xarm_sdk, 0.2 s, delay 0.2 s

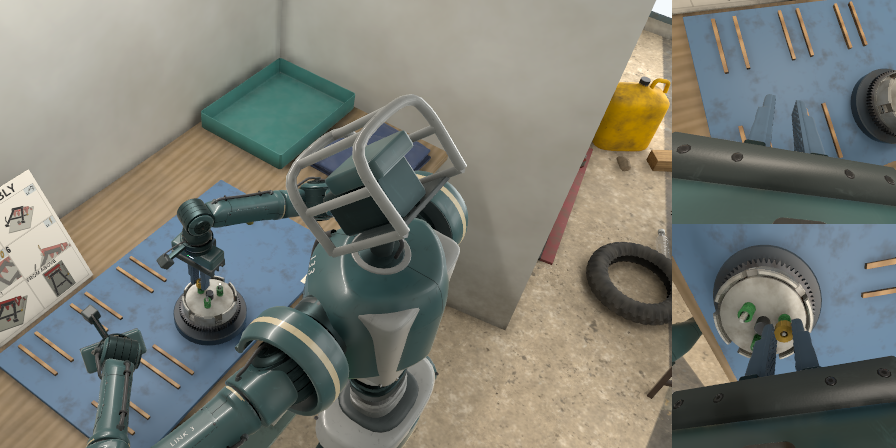R 448 5 966, 0 0 -100, 100 6 0, 19. L 457 263 997, 59 -30 -75, -44 -90 1, 21. Base. Camera -285 737 2233, 34 -61 -72, -82 -56 9
right.set_servo_cartesian([447.6, 5.2, 966.1, -179.9, 0.1, 93.4])
right.set_gripper_position(145)
left.set_servo_cartesian([456.8, 263.5, 997.2, 179.3, -41.1, -25.8])
left.set_gripper_position(159)
base.move(0.0, 0.0, 0.0)

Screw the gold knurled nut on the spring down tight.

right.set_servo_cartesian([447.6, 4.3, 965.1, -179.9, 0.0, 99.1])
right.set_gripper_position(260)
left.set_servo_cartesian([457.0, 263.3, 997.3, 179.4, -41.1, -25.8])
